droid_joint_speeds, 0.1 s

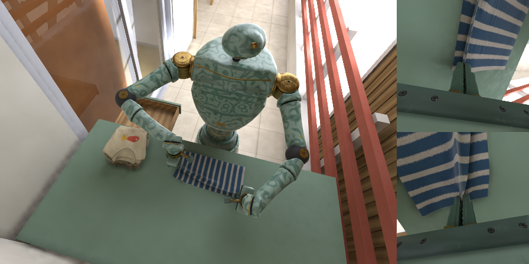R joints 89 43 -99 112 103 -85 7, 442 -156 839, 1 11 -99, 100 -3 0, 3. L joints 77 24 -78 61 -130 124 83, 504 166 827, -46 -14 -87, -89 4 46, 2. Torso joints 286. Base. Camera 886 12 1811, -57 -11 -82, -25 97 5

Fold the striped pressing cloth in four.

[0.01, -0.02, 0.02, -0.08, 0.05, -0.01, -0.06, 0.74, 0.03, -0.01, -0.01, -0.03, 0.01, 0.02, -0.02, 0.82, 0.000, 0.000, 0.000, 0.00]
